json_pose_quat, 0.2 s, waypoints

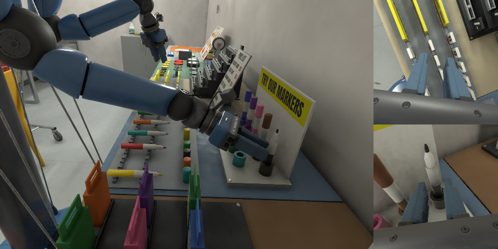R 644 -132 72, 89 -30 -34, -32 -95 0, 27. L 348 380 173, 22 38 -90, 87 -50 0, 27. Base. Camera 453 -544 346, 2 88 -47, 100 0 5
{"right": {"position": [0.644, -0.132, 0.072], "rotation": [0.093, 0.807, -0.130, 0.568], "gripper": 0.027}, "left": {"position": [0.348, 0.380, 0.173], "rotation": [0.112, -0.844, -0.487, -0.195], "gripper": 0.027}, "base": [0.000, 0.000, 0.000]}

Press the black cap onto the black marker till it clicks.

{"right": {"position": [0.525, -0.106, 0.108], "rotation": [0.040, 0.904, -0.057, 0.423]}, "left": {"position": [0.347, 0.380, 0.173]}}
